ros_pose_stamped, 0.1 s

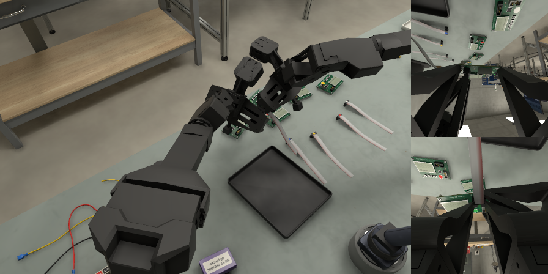R 379 9 156, 47 17 -87, -28 96 4, 16. L 395 28 139, 24 -73 -64, 96 27 5, 54. Camera 1 397 700, 54 -32 -78, -56 -83 -5
right_pose: {position: {x: 0.3786, y: 0.0090, z: 0.1558}, orientation: {x: -0.130, y: 0.957, z: 0.054, w: 0.252}}
right_gripper: {position: 0.0160}
left_pose: {position: {x: 0.3947, y: 0.0280, z: 0.1390}, orientation: {x: 0.556, y: 0.715, z: -0.237, w: 0.352}}
left_gripper: {position: 0.0538}

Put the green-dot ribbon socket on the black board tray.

right_pose: {position: {x: 0.3784, y: 0.0087, z: 0.1555}, orientation: {x: -0.129, y: 0.958, z: 0.054, w: 0.250}}
right_gripper: {position: 0.0114}
left_pose: {position: {x: 0.3945, y: 0.0279, z: 0.1363}, orientation: {x: 0.552, y: 0.719, z: -0.239, w: 0.349}}
left_gripper: {position: 0.0491}
